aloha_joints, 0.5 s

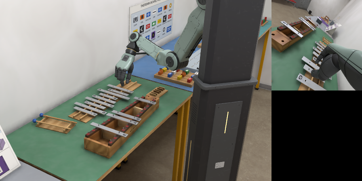R joints -21 22 78 40 -108 -101, 478 286 94, 0 6 -100, -66 75 4, 15, tips 20 32 149, 21 80 150, 8 52 89, -14 48 80. Torso joints 729. Base. Camera -1387 787 994, 86 -26 -44, -28 -96 3
[-0.375, 0.381, 1.355, 0.692, -1.885, -1.760, 0.13, 0.020, 0.032, 0.149, 0.021, 0.080, 0.150, 0.008, 0.052, 0.089, -0.014, 0.048, 0.080, 0.729, 0.000, 0.000, 0.000]

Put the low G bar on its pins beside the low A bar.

[-0.361, 0.599, 0.913, 0.631, -1.740, -1.907, 0.13, 0.020, 0.033, 0.149, 0.021, 0.080, 0.150, 0.008, 0.052, 0.090, -0.014, 0.048, 0.079, 0.729, 0.000, 0.000, 0.000]
